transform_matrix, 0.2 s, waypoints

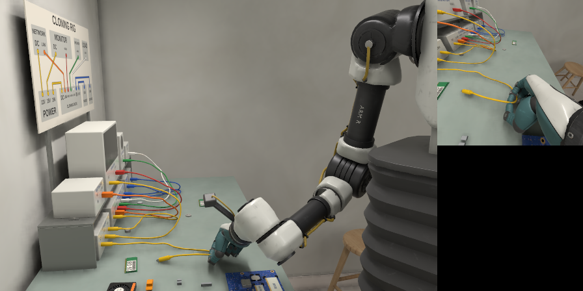R 248 -456 13, 33 -39 -86, -77 -63 0, 0, tips 17 35 106, 20 49 108, 7 44 67, -10 42 59, -21 40 54. Base. Camera 768 135 470, -66 -72 -21, -73 68 0
matrix: 0.544 -0.773 0.327 0.248 -0.664 -0.635 -0.395 -0.456 0.513 -0.003 -0.858 0.013; gripper: 0.000; thumb: 0.017 0.035 0.106; index: 0.020 0.049 0.108; middle: 0.007 0.044 0.067; ring: -0.010 0.042 0.059; little: -0.021 0.040 0.054
base: 0.000 0.000 0.000

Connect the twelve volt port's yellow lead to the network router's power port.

matrix: 0.543 -0.773 0.328 0.249 -0.664 -0.635 -0.395 -0.456 0.513 -0.003 -0.858 0.012; thumb: 0.018 0.039 0.105; index: 0.020 0.045 0.105; ring: -0.010 0.040 0.060; little: -0.021 0.040 0.053
